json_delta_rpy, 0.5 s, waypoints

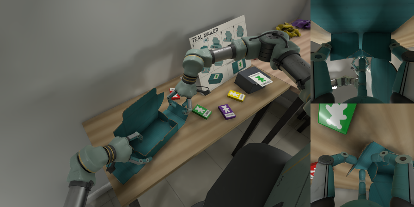R 511 -196 46, -1 27 -96, -4 96 27, 39, tips 0 -22 130, 26 15 133, -26 15 133. L 515 56 52, 2 -81 -58, 86 31 -41, 87, tips 0 72 145, 61 -43 147, -7 -4 139. Base. Camera 201 252 675, 49 -46 -74, -71 -70 -4

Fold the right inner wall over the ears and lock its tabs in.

{"right": {"position": {"x": 0.0, "y": -5.2, "z": -32.2}, "rotation": {"roll": 3.6, "pitch": 0.2, "yaw": 0.1}, "grip": 0.31, "thumb": {"thumb_x": 0.0, "thumb_y": -7.4, "thumb_z": 2.7}, "index": {"index_x": -0.1, "index_y": 0.2, "index_z": -0.1}, "middle": {"middle_x": -0.1, "middle_y": 0.1, "middle_z": -0.1}}, "left": {"position": {"x": -1.2, "y": -3.4, "z": -4.3}, "rotation": {"roll": -0.3, "pitch": 0.2, "yaw": 0.1}, "grip": 0.51, "thumb": {"thumb_x": 0.0, "thumb_y": -17.0, "thumb_z": 3.0}, "index": {"index_x": -20.1, "index_y": 29.0, "index_z": 3.0}, "middle": {"middle_x": -0.9, "middle_y": -1.0, "middle_z": 1.0}}}
